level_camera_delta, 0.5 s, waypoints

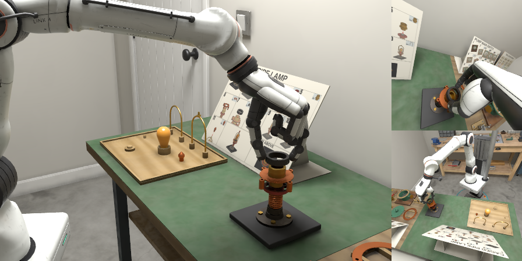R 173 373 865, 0 100 0, 100 1 -9, 28, tips 22 34 177, 21 101 178, 9 64 89, -15 60 80, -31 59 73. Camera 554, 0 35 94, 100 1 0

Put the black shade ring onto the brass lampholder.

R499510498500500500485t501512498i501488498m500500500r500500500l501500500
